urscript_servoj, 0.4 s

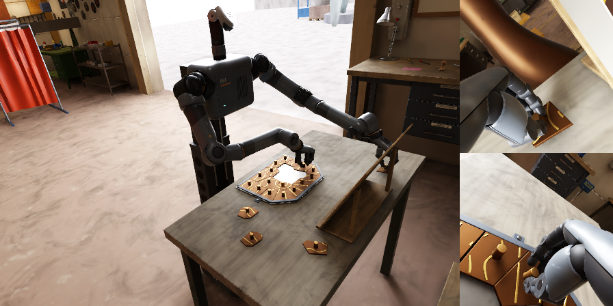R joints 30 14 -70 97 33 -50 1, 388 183 36, 0 8 -100, 22 97 8, 15, tips 16 28 123, 25 61 125, 6 58 124, -13 42 58. L joints 30 39 -31 63 38 -39 17, 704 370 44, 8 -1 -100, -100 2 -8, 4, tips 17 -35 123, 24 -56 124, 6 -55 124, -13 -40 60. Torso joints 790. Base. Camera 1073 -907 802, -66 58 -47, 70 71 -10
servoj([0.5225, 0.2518, -1.2241, 1.6900, 0.5734, -0.8718, 0.0092]) # right
rq_move(214) # right
set_thumb([0.016, 0.028, 0.123]) # right
set_index([0.025, 0.061, 0.125]) # right
set_middle([0.006, 0.058, 0.124]) # right
set_ring([-0.013, 0.042, 0.058]) # right
servoj([0.5311, 0.6857, -0.5339, 1.1043, 0.6677, -0.6773, 0.3041]) # left
rq_move(243) # left
set_thumb([0.017, -0.035, 0.123]) # left
set_index([0.024, -0.056, 0.124]) # left
set_middle([0.006, -0.055, 0.124]) # left
set_ring([-0.013, -0.040, 0.060]) # left
set_torso([0.790])
set_base([0.000, 0.000, 0.0000])

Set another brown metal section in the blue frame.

servoj([0.5061, 0.3003, -1.1874, 1.8126, 0.5380, -0.9517, 0.0762]) # right
rq_move(197) # right
set_index([0.025, 0.066, 0.125]) # right
set_middle([0.006, 0.064, 0.125]) # right
set_ring([-0.013, 0.041, 0.066]) # right
servoj([0.3179, 0.7855, -0.4656, 1.5204, 0.5421, -0.8304, 0.4825]) # left
rq_move(255) # left
set_thumb([0.019, -0.050, 0.117]) # left
set_index([0.023, -0.047, 0.120]) # left
set_middle([0.006, -0.048, 0.120]) # left
set_ring([-0.013, -0.041, 0.057]) # left
set_base([0.000, 0.000, 0.0001])
